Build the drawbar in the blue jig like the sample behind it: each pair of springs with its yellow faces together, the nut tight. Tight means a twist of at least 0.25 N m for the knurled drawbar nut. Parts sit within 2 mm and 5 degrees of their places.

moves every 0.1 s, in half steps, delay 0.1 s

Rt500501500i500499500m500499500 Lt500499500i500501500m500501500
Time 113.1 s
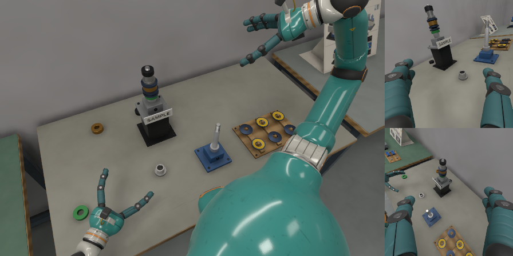C552 R538593396424560524520486597126t500425646i512574647m488574647e622619399 L453673328531508595591527468126t500575645i512426647m488426647e453699206

R500510502500498500500t500509500i500491500m500491500 L494504499498498500500t500491500i500509500m500509500
R499524504498494501500t500512500i500488500m500488500 L484510496494494501500t500488500i500512500m500512500
R500550508498488501500t500511500i500489500m500489500 L467518492486488499500t500489500i500511500m500511500
R499578514496482501500t500508499i500490499m500490499 L450528486480480497500t500492500i500511500m500511500
R498596518493478503500t500507500i500489500m500489500 L440534484476476498500t500493500i500511500m500511500
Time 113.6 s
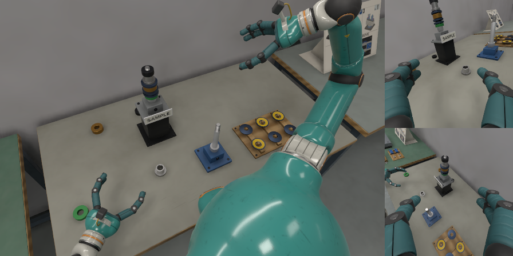C552 R537601397422560518513488598107t500437646i512561647m488561647e623625400 L448676326525515596593524472107t500563646i512438647m488438647e452696204

R498600518493478503500t500506500i500489500m500489500 L436536485474476498500t500494500i500511500m500511500
R498602516495478503500t500506500i500488500m500488500e513602487 L434536484472474497500t500494500i500511500m500511500
R498604518495476503500t500507500i500489500m500489500e513600478 L434538482472474497500t500494500i500511500m500511500
R498604518493476503500t500508500i500496500m500496500 L436538483474474498500t500493500i500511500m500511500
R498602518494476501500t500508500i500496500m500496500 L436538485474474498500t500492500i500504500m500504500
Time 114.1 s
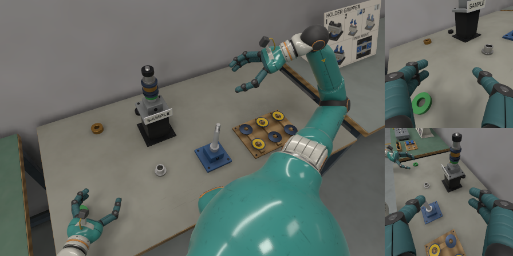C552 R537629401419558497491493599080t500447646i512545647m488545647e627654398 L430687322503539592598517490082t500554646i512455647m488455647e447687199

R498602518496476501500t500509500 L433536486474474498500t500491500i500505500m500505500
R498604518493478503500t500501500i500495500m500495500 L435536487474476498500t500491500
R496602518493478503500t500511500i500487499m500487499 L449530488478480499500t500500499
R496598516496478501500t500499500i500499500m500499500 L465520492484486498500t500490499i500512499m500512499
R499580514498482501500t500512498i500494499m500494499 L481512495492492500500t500497500i500501500m500501500
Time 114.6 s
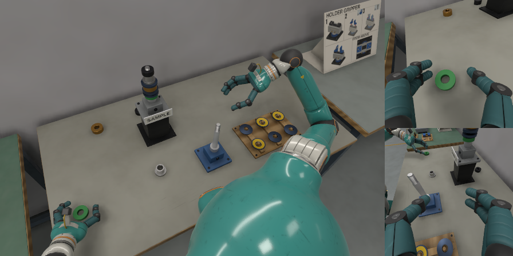C552 R535657406420555475469499595062t500458646i512536646m488536646e625677390 L413697318485558580599515508066t500544646i512461647m488461647e441684201

R500554510498488500500t500498499i500506500m500506500 L492504498496496501500t500488499i500506499m500506499
R499530504498494500500i500505500m500505500 L500500500t500501500i500495500m500495500
hold
hold
Lt500502500
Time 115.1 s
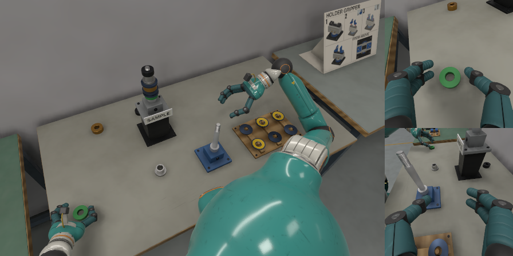C552 R535668407422554468462500592067t500457645i512541647m488541647e623684387 L411698317483560578598516510059t500539645i512463646m488463646e440683202

hold
R500490500e500490500 L500490500502500500500i500499500m500499500e501486496
R502472500501500502500e496478499 L500468500e496454491
R502454499503500503500e494466499 L498448500501500502500e493426488
R502448499e494458499 L500446500501500502500e492420490
R500452500e498454500 L500452500e496426491
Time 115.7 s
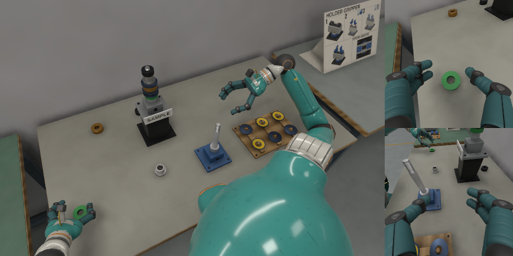C552 R536661407421553469462498592068t500457645i512542647m488542647e623679387 L411690317482559579598517510062t500540645i512461646m488461646e439674201

R500466500e501458496 L500468500e501438494
R498490501499500498500e504468493 L500494498497500497500e503454497
R497508503497500495500e505484495 L502514499495500495500e500474498
R498510501
L500504500
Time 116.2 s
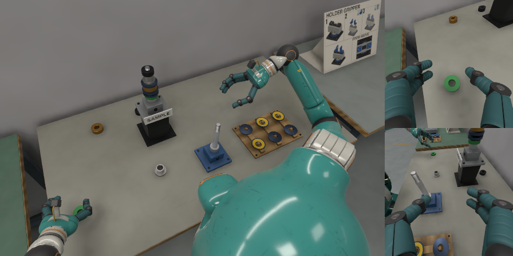C552 R535654407422554468462500592068t500457645i512542647m488542647e623670386 L411684317482560578598516510062t500540645i512461646m488461646e439659199

hold
hold
L500504500
L500516500
L500530500
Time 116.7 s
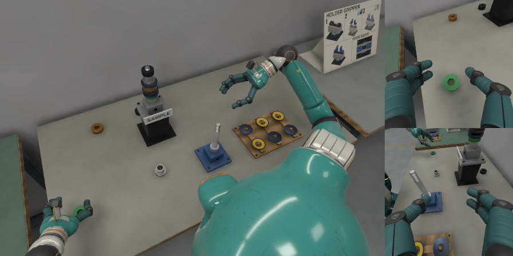C552 R535655407423555468462500592068t500457645i512542647m488542647e623670386 L411685317483560578598515510062t500540645i512461646m488461646e439659199

L500538500
L500534500
L500522500501502502500
L500510500
L500504500500500500500
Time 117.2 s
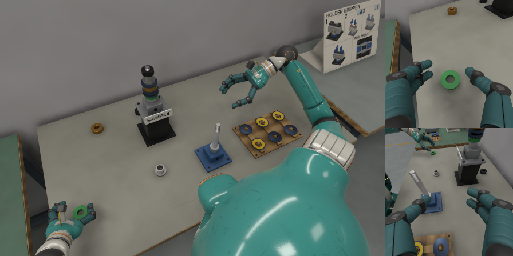C552 R535655407423555468462500592068t500457645i512542647m488542647e623670386 L411694317483560578598516509062t500540645i512461646m488461646e441663199

hold
L500498500
hold
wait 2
L498498500
hold
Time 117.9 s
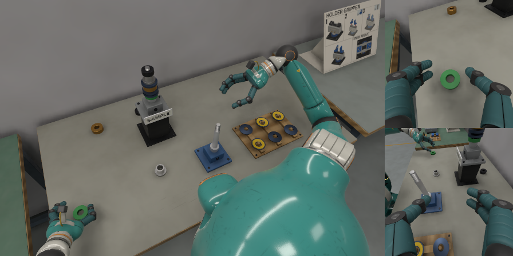C552 R535655407423555468462500592068t500457645i512542647m488542647e623670386 L412694317483560578598516509062t500540645i512461646m488461646e441664199

L500498500
hold
hold
L500510500
L502520500
L502530500
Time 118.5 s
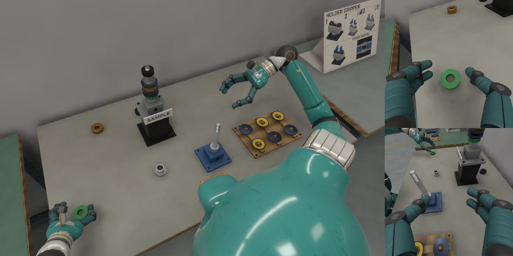C552 R535655407423555468462500592068t500457645i512542647m488542647e623670386 L411695317483560578598516509062t500540645i512461646m488461646e441664199

L502534500
L502532500
L500524500
L500512500
hold
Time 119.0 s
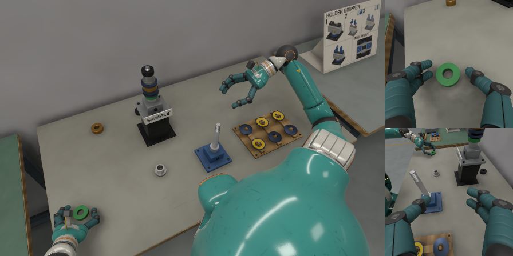C552 R535655407423555468462500592068t500457645i512542647m488542647e623670386 L412703317483560578598516509062t500540645i512461646m488461646e443668200

Lt500496500i500504500m500504500
Lt500488500i500512500m500512500
Li500512500m500512500
Lt500488500i500512500m500512500
Lt500501500i500499500m500499500
Lt500498499i500499499m500502499
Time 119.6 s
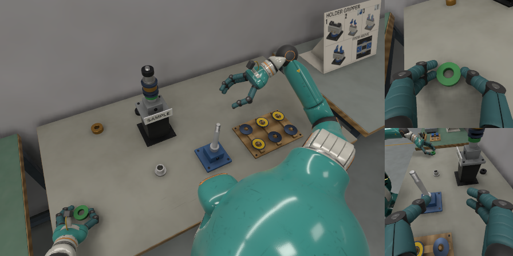C552 R535655407423555468462500592068t500457645i512542647m488542647e623670386 L412703317483560578598516509042t500530646i512472647m488470647e443668200

Lt500494498i500501499m500505498
Lt500492498i500504499m500507498
L500496500t500489498i500507499m500510498
L500484500i500506499m500511498
L503468505t500490498i500505499m500512498
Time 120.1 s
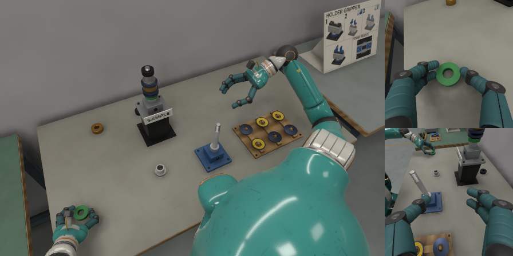C552 R535655407423555468462500592068t500457645i512542647m488542647e623670386 L412703317483560578598516509039t500529645i512475646m488469646e443668200

L516448520500508500500m500513498
L528434538500514500500t500492498
L538426548500518500500t500491498i500501500m500514497
L543424553500520500500i500501500
L543424553500520500500
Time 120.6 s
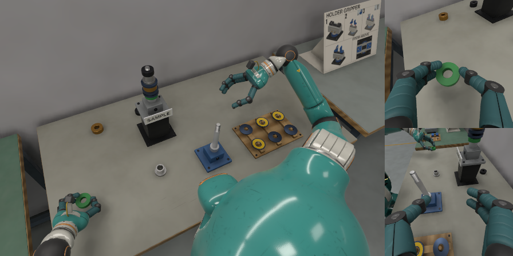C552 R535655407423555468462500592068t500457645i512542647m488542647e623670386 L418689324490560579599516501036t500527645i512480645m488469647e437663205

L540430549500520498500
L528448538500516498500
L517468523500510500500
L510484511
L503494503
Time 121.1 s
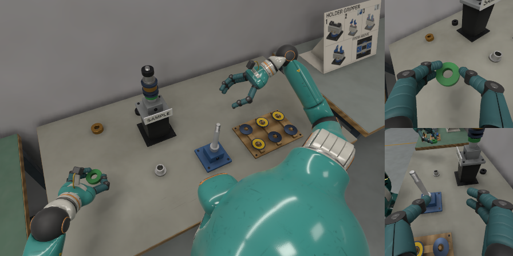C552 R535655407423555468462500592068t500457645i512542647m488542647e623670386 L427673336502560580598516486036t500527645i512480645m488469647e429658217

hold
hold
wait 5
L500500500 B499500497
B495501487
B489502473
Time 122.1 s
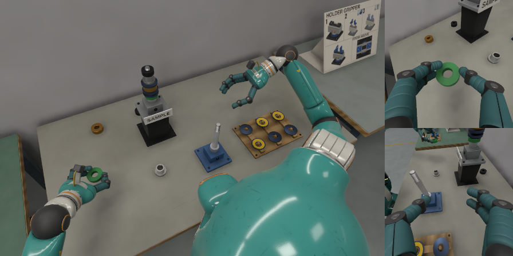C552 R536655407422555468462500593068t500457645i512542647m488542647e624670385 L427672336503560580598516485036t500527645i512480645m488469647e429658218

B483503459
L503498497 B478503448
B474504439
B471505432
B470506428
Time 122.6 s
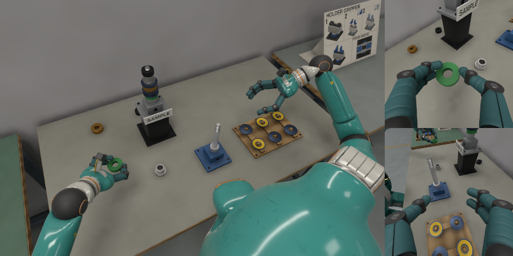C552 R562655399418555482478500598068t500457645i512542647m488542647e645670363 L443673347516560578594516469036t500527645i512480645m488469647e426658230

B470506427
B471505429
B473505434
B476504442
B481503452
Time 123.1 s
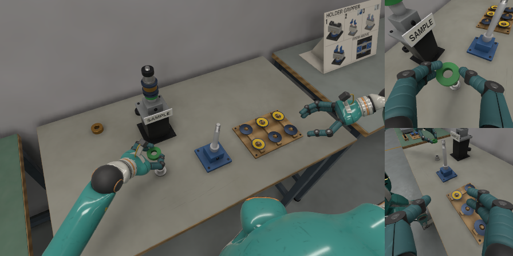C552 R601655376416554504505500600068t500457645i512542647m488542647e672670319 L473672358536560571582516445036t500527645i512480645m488469647e424658250

B486503464
B491502477
B496500490
hold
hold
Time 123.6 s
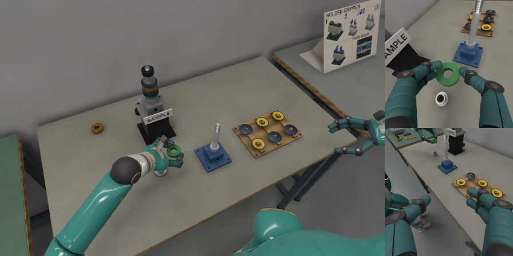C552 R616654362417555515517500599068t500457645i512542647m488542647e679670298 L487672360544560566575516436036t500527645i512480645m488469647e425658259

hold
hold
hold
hold
hold
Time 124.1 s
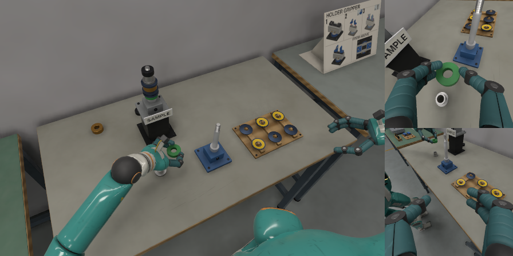C552 R616655363417555514517500599068t500457645i512542647m488542647e679670298 L487672360544560567575516436036t500527645i512480645m488469647e425658259

hold
L510488502500504500500
L521472507500506500500
L539452516500512500500
L555436521500518500500
L562426525500520500500
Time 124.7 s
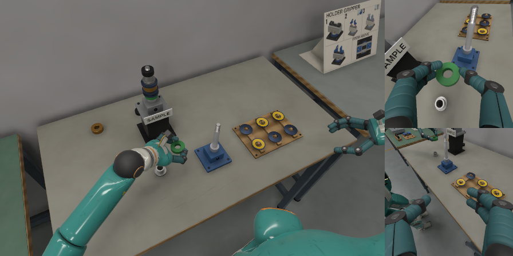C552 R616655363417555514517500599068t500457645i512542647m488542647e679670298 L492667362548560564572516432036t500527645i512480645m488469647e426656264

L564424525500520500500
L566434524500518500500
L566448524500514500500
L568474524500508500500
L564496524500504500500
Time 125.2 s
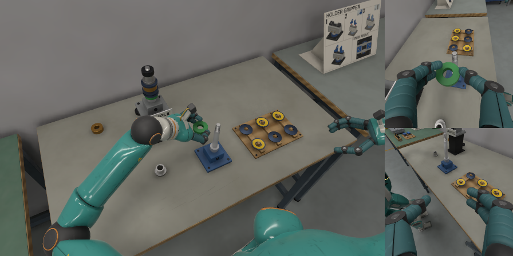C552 R616655363418555514517500599068t500457645i512542647m488542647e679670298 L510649368558560555559516421036t500527645i512480645m488469647e433648286

L553506519
L536506513
L519504505
hold
hold
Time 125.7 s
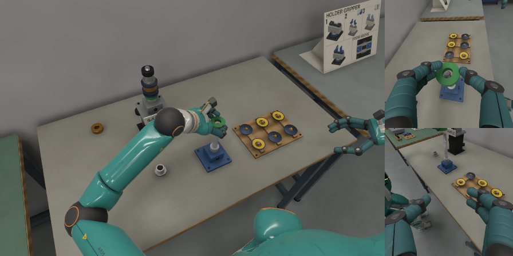C552 R616655363417555514517500599068t500457645i512542647m488542647e679670298 L522649373559560554558515420036t500527645i512480645m488469647e440648295

hold
L501506506
L501516513
L502530511
L501538506
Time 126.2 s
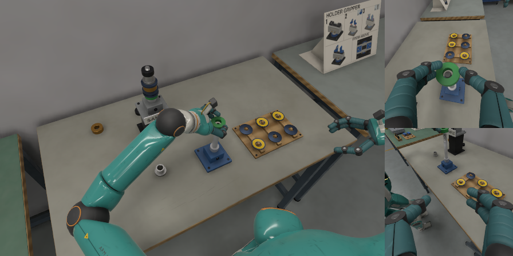C552 R616655363417555514517500599068t500457645i512542647m488542647e679670298 L522652374559560554557516420036t500527645i512480645m488469647e441649295

L501542502
L500544500
L500548500
L500548500
L500558500e506538483
